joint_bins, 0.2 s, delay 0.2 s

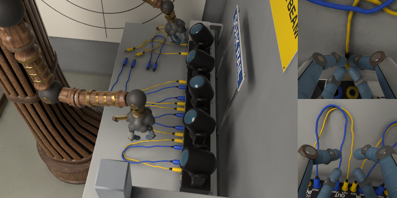R joints 52 0 -43 111 2 -106 -64, 545 -306 159, 8 1 -100, 57 82 6, 43, tips 0 -31 179, 32 0 179, 1 31 179, -31 0 179. L joints 74 43 -99 75 38 -52 -27, 695 465 37, 37 1 -93, -68 68 -27, 13, tips 0 17 177, 14 0 177, 0 -16 176, -16 0 176. Torso joints 655. Base. Camera 632 -955 1391, -5 57 -82, 99 12 2

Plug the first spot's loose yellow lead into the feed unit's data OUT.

128 129 128 127 128 128 129 56 128 128 128 128 128 128 128 128 128 128 128 128 124 128 130 122 129 131 127 0 128 130 129 130 128 129 128 126 130 125 128 129 128 128 128 128
